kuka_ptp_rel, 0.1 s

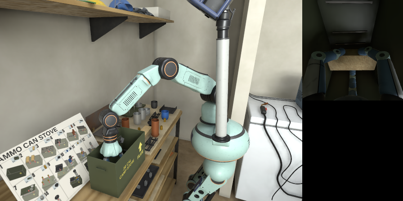R joints -51 53 72 4 48 -101, 359 519 64, -7 12 -99, -85 50 12, 54, tips 0 -30 144, 23 10 144, -44 25 147. Torso joints 303. Base. Camera -66 1107 659, 35 -87 -34, -93 -37 0

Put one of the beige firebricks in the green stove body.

PTP_REL {A1 0.00, A2 0.34, A3 -0.06, A4 0.01, A5 -0.28, A6 -0.03}
GRIP(39.6)
